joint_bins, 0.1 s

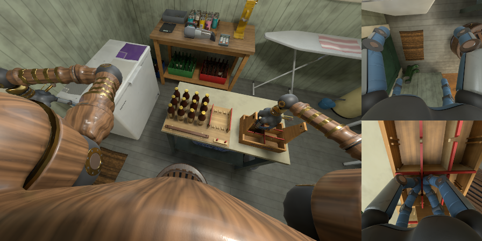R joints 76 73 -111 102 67 -76 -98, 575 -481 78, -2 -4 -100, -64 77 -2, 3, tips 0 -12 176, 12 1 178, 2 11 177, -11 -1 177. L joints 19 69 84 97 -70 -98 13, 334 810 238, -1 0 -100, 61 -80 0, 195, tips 0 110 179, 110 0 179, 0 -110 179, -110 0 179. Torso joints 454. Base. Camera 98 12 879, 45 9 -89, 19 -98 0

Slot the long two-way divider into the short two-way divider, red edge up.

128 128 128 128 128 128 128 0 126 117 134 145 132 139 131 142 138 115 124 136 128 128 128 128 128 128 128 255 128 128 128 128 128 128 128 128 128 128 128 128 128 128 128 128
